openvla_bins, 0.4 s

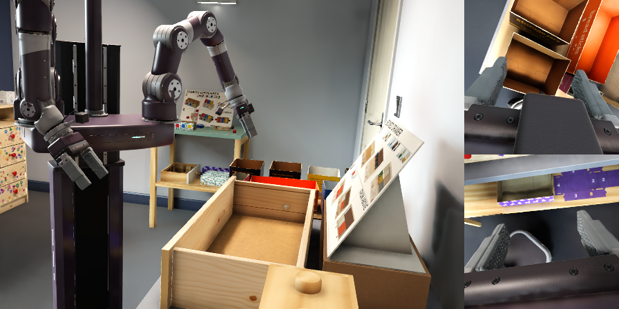R -356 59 1086, 59 80 9, -12 20 -97, 94. L 77 -83 1693, 39 92 3, 7 0 -100, 94. Base. Camera 498, 6 -98 -21

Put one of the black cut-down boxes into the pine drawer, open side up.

128 128 128 128 128 128 255 104 124 167 158 169 127 255 128 128 128
